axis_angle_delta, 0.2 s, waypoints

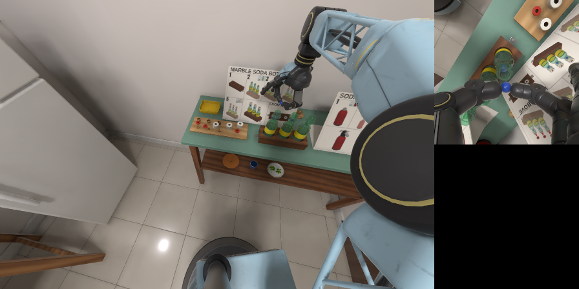R 290 752 250, -4 3 -100, -29 96 4, 11, tips 0 -19 158, 30 100 174, 0 15 160, -30 100 174. Base. Head 83 55. Camera -51 275 675, 7 56 -82, 99 -12 0

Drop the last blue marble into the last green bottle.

position: 3.9 -1.8 0.7; rotation: 0.11 0.10 -0.99 35.7; gripper: 0.0; thumb: 0.0 0.3 -0.1; index: 0.0 0.0 0.0; middle: 0.0 -0.4 -0.2; ring: 0.0 0.0 -0.1
head: -0.1 0.0
